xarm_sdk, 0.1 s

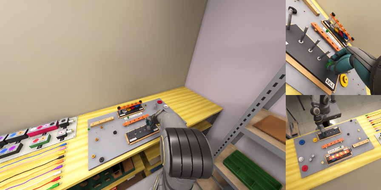R 411 -113 56, 0 -1 -100, 100 2 0, 7, tips 13 29 105, 20 48 106, 5 49 105. Base. Camera 20 121 625, 76 -35 -55, -42 -91 0
arm.set_servo_cartesian([411.2, -112.8, 56.3, 179.9, 0.3, 91.2])
arm.set_gripper_position(75)
arm.move_thumb(12.5, 29.0, 104.9)
arm.move_index(20.2, 48.2, 105.9)
arm.move_middle(5.2, 49.3, 105.4)
base.move(0.0, 0.0, 0.0)

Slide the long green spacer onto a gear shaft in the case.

arm.set_servo_cartesian([411.3, -112.7, 56.2, 179.9, 0.3, 91.2])
arm.set_gripper_position(96)
arm.move_thumb(12.3, 28.3, 104.6)
arm.move_index(19.2, 50.2, 105.9)
arm.move_middle(5.5, 50.2, 105.4)
base.move(0.1, 0.0, 0.0)
